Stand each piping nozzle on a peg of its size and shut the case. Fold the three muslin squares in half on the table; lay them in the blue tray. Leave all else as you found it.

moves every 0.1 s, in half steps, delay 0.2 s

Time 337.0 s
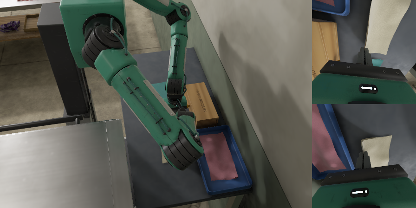C548 R530796450501600500402501482002e517685377 L520796495502600496402501482002e526706585

R498448492501500502500 L498448492496500499500
R501448489 L501448489494500500500
R501448489 L503448489494500500500
R503448489 L503448489493500498500
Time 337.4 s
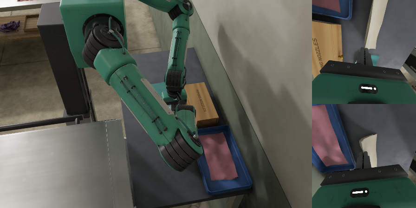C548 R529784448500600501402500482002e515678372 L520783493502600491402501482002e529701587

R506448486 L506450486491500499500
R510452484 L510452484493500498500
R517456480 L517456480494500500500
R523462474 L524464476494500500500
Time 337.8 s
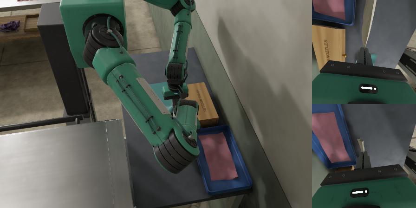C548 R530774445500600501402500482002e511671367 L522774490503599486402500482002e531697588

R531474471 L531474473e513480481
R536484469 L537482471497500499500
R538490469 L541488470
R540492468e499482496 L539492471
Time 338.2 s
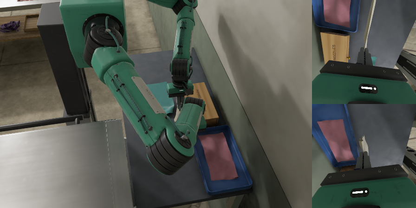C548 R537767438500600501402500482002e507666363 L529766484503598482402500482002e533693584

R541492470497500499500 L539494471497500499500
R539492471 L539494471
R536494469 L537492471
R536494469 L536492474497498499500
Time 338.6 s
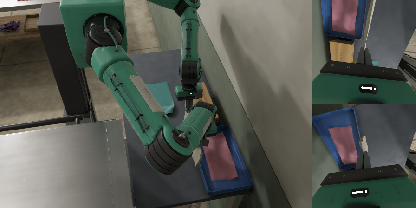C548 R547765432500600500402500482002e506663362 L538765476503598481402500482002e534692578

R532494475 L533494477
R527494479 L527494481
R522494483 L522494484
R515496487 L515496489499500498500
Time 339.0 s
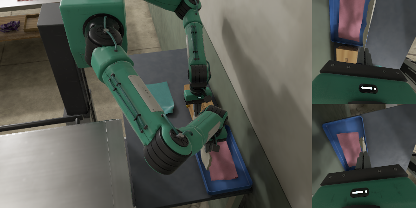C548 R554765426500600500402500482002e506662362 L545765471504598480402500481002e535692573

R508496493 L509496495
R505496496 L506496498
hold
R498498501
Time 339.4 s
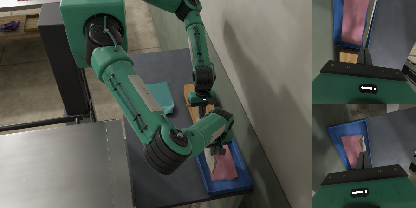C548 R557764423500600500402500482002e506662362 L549764468504598480402500481002e535691570

hold
hold
hold
hold
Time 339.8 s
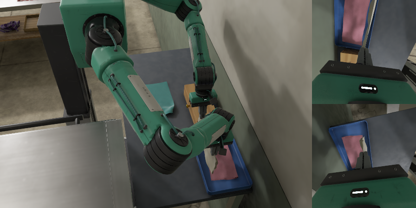C548 R557764423500600500402500482002e506662362 L549764468504598480402500481002e535691570

hold
hold
R498502501 L497502503
R498506501 L496506501
R496512501 L496514501
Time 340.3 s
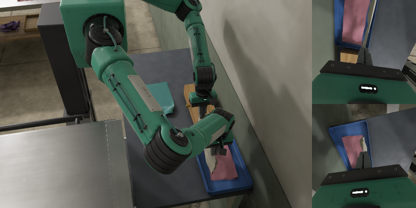C548 R557764423500600500402500482002e506662362 L549764468504598480402500481002e535691570

R496520501 L497522503
R494530500 L497530503
R494536500 L494534502e493514492
R485538499 L484536501e493516492
